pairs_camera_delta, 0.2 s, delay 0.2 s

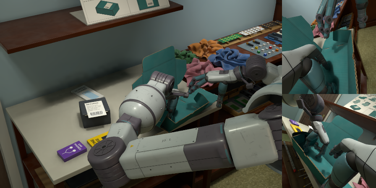R 283 13 1581, -36 74 57, -89 -46 3, 119, tips 21 -12 153, 30 128 154, 6 128 155. L 134 90 1583, 1 85 53, -28 51 -81, 30, tips 21 -23 153, 22 -93 155, 9 -55 93. Base. Camera 1732, -2 -85 -52

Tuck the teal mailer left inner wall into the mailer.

R: position x=-1 y=+3 z=+0 rotation rx=+0.1 ry=-0.1 rz=+1.1 thumb thumb_x=+0 thumb_y=-2 thumb_z=+0 index index_x=+0 index_y=+2 index_z=+0 middle middle_x=+0 middle_y=+2 middle_z=+0 | L: position x=-1 y=+7 z=+3 rotation rx=-0.2 ry=+0.0 rz=+0.1 grip=-1 thumb thumb_x=+1 thumb_y=+1 thumb_z=+1 index index_x=+0 index_y=+3 index_z=+0 middle middle_x=+0 middle_y=+0 middle_z=+0 | base forward=+0 left=+0 turn_left=+0.0
